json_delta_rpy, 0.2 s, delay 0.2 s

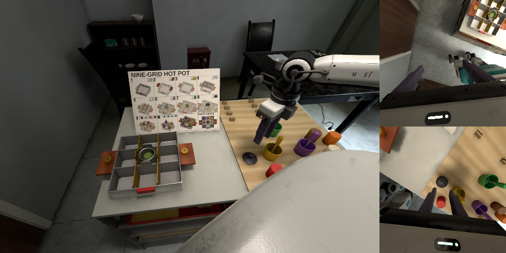R 291 -471 154, 0 0 -100, 0 -100 0, 42. L 301 322 497, 0 0 -100, 0 -100 0, 128. Base. Head -34 45. Camera 137 -46 572, 59 -40 -70, -57 -82 0

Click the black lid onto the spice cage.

{"right": {"position": {"x": 0.0, "y": 0.5, "z": -13.2}}}
